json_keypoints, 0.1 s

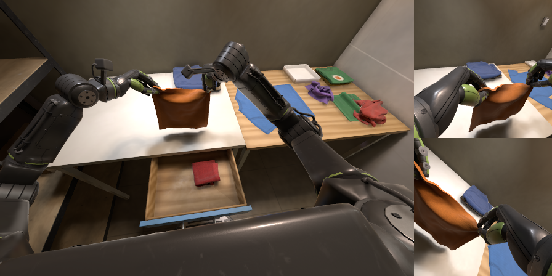R 552 -79 1038, 19 2 -98, 97 12 20, 0, tips 17 46 122, 24 58 126, 4 56 125, -12 51 122, -27 53 109. L 553 116 1054, 13 -71 -69, -98 1 -19, 0, tips 16 -44 123, 21 -57 125, 4 -54 124, -12 -51 122, -28 -54 110. Base. Head -8 55. Camera 95 -9 1373, 57 -8 -82, -14 -99 0
{"right": {"points": [528.5, -81.6, 1156.2, 542.0, -79.9, 1036.5, 561.5, -77.6, 1040.4], "thumb": [17.4, 46.0, 121.5], "index": [24.1, 57.8, 126.0], "middle": [4.3, 55.9, 124.8], "ring": [-12.1, 51.0, 121.7], "little": [-27.2, 52.7, 109.1]}, "left": {"points": [537.2, 200.8, 1137.0, 543.1, 115.9, 1051.9, 562.7, 115.7, 1055.7], "thumb": [16.0, -43.6, 122.8], "index": [20.8, -57.1, 125.2], "middle": [4.1, -54.0, 123.9], "ring": [-12.4, -51.4, 121.9], "little": [-28.0, -53.8, 109.6]}, "base": [0.0, 0.0, 0.000], "head": [-0.140, 0.959]}

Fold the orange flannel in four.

{"right": {"points": [521.0, -81.5, 1148.7, 531.2, -80.5, 1028.7, 550.8, -78.4, 1032.1], "thumb": [18.5, 66.3, 110.9], "index": [20.4, 40.3, 118.7], "middle": [4.0, 48.8, 121.3], "little": [-27.2, 52.6, 109.1]}, "left": {"points": [529.1, 201.9, 1133.4, 532.7, 117.3, 1047.9, 552.4, 117.1, 1051.2], "thumb": [19.1, -67.8, 110.7], "index": [19.9, -41.3, 118.9], "middle": [4.8, -48.3, 121.8], "ring": [-12.4, -51.3, 121.9], "little": [-28.0, -52.8, 109.6]}, "base": [0.1, 0.1, 0.000]}
